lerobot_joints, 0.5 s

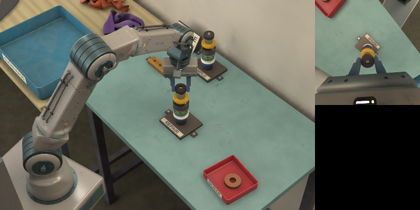R joints 45 27 30 95 -15 62 -41, 535 -195 188, 0 -1 -100, -52 86 -1, 39. Torso joints 515. Camera -535 -872 1455, 55 40 -73, 56 -83 -4
{"j1.pos": 44.7, "j2.pos": 26.6, "j3.pos": 30.4, "j4.pos": 95.2, "j5.pos": -15.3, "j6.pos": 62.0, "j7.pos": -40.9, "grip.pos": 35, "t1.pos": 515.4}

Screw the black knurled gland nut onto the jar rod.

{"j1.pos": 34.7, "j2.pos": 24.8, "j3.pos": 16.9, "j4.pos": 95.5, "j5.pos": -8.0, "j6.pos": 60.4, "j7.pos": 19.5, "grip.pos": 26, "t1.pos": 514.9}
